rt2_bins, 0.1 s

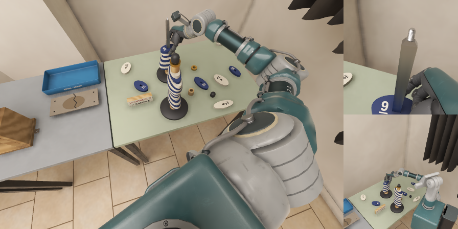R 615 -373 185, 17 45 -88, 94 -34 1, 33, tips 16 14 124, 15 78 125, 7 45 63, -10 43 56, -22 42 51. Base. Head -34 63. Camera 105 -41 654, 37 -25 -89, -57 -82 0

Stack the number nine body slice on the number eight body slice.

0 128 128 128 128 128 128 156 128 125 128 128 130 128 128 128 128 128 128 128 128 128 128 128 128 128 128 128
